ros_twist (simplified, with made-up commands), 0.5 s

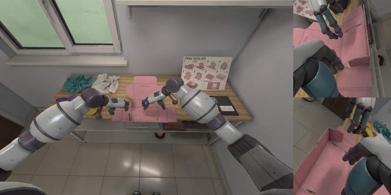R 601 -45 855, 6 -4 -100, 5 100 -4, 119, tips 21 -14 152, 30 129 154, 6 130 154. L 561 205 863, 16 14 -98, -46 89 5, 72, tips 21 -13 153, 30 -105 155, 6 -105 154. Base. Head 1 50. Camera 142 3 1514, 64 1 -77, 2 -100 0

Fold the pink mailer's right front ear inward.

right_twist: {linear: {x: -0.147, y: -0.175, z: 0.077}, angular: {x: 0.00, y: -0.35, z: -0.35}}
right_gripper: {position: 0.119}
right_thumb: {thumb_x: 0.000, thumb_y: 0.000, thumb_z: 0.000}
right_index: {index_x: 0.000, index_y: 0.000, index_z: 0.000}
right_middle: {middle_x: 0.000, middle_y: 0.000, middle_z: 0.000}
left_twist: {linear: {x: 0.046, y: -0.217, z: -0.003}, angular: {x: -0.18, y: 0.26, z: 0.19}}
left_gripper: {position: 0.072}
left_thumb: {thumb_x: 0.001, thumb_y: 0.002, thumb_z: 0.000}
left_index: {index_x: 0.000, index_y: 0.000, index_z: 0.000}
left_middle: {middle_x: 0.000, middle_y: 0.002, middle_z: 0.000}
cmd_vel: {linear: {x: 0.000, y: 0.000}, angular: {z: 0.000}}
head: {pan: 0.00, tilt: 0.00}
